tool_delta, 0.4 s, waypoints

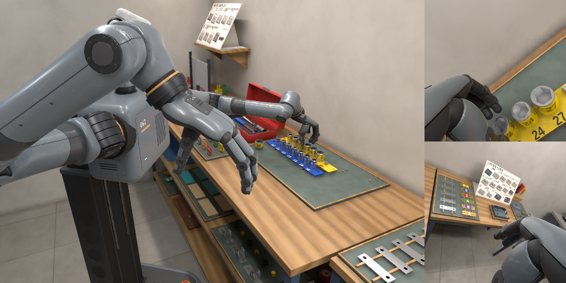R -4 255 429, 0 100 0, 97 0 -25, 96, tips 17 -13 122, 29 106 123, 6 107 125, -18 107 121. L 410 577 1217, 0 100 0, -91 0 -40, 35, tips 16 -22 124, 26 -73 125, 6 -73 125, -13 -40 67. Base. Camera 1453, -1 42 91, 100 2 0

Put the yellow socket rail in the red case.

R500500500 L501500522501501501475t500490500i500505500m500504500r500500500 B500500500
